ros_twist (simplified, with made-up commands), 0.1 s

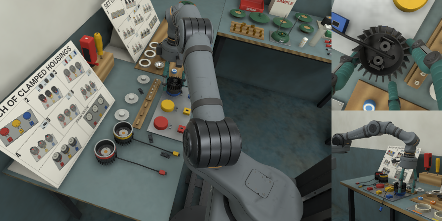R 379 -495 839, -8 10 -99, 36 93 6, 82. Base. Camera 272 209 1521, 10 -62 -78, -96 -28 10

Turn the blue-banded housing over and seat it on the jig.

twist: {linear: {x: 0.002, y: 0.000, z: -0.025}, angular: {x: 0.00, y: 0.00, z: 0.00}}
gripper: {position: 0.070}
cmd_vel: {linear: {x: 0.000, y: 0.000}, angular: {z: 0.00}}
